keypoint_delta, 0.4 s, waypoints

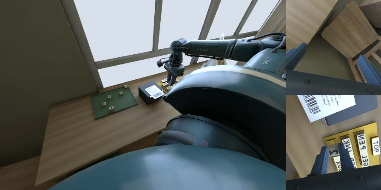R 165 396 505, 0 100 0, -44 0 90, 23. L -507 242 124, 0 100 0, -65 0 -76, 110. Base. Head -50 45. Camera 1292, 0 71 71, 100 0 0

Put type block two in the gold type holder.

R553547517491500523508500480 L500500500 B500500500
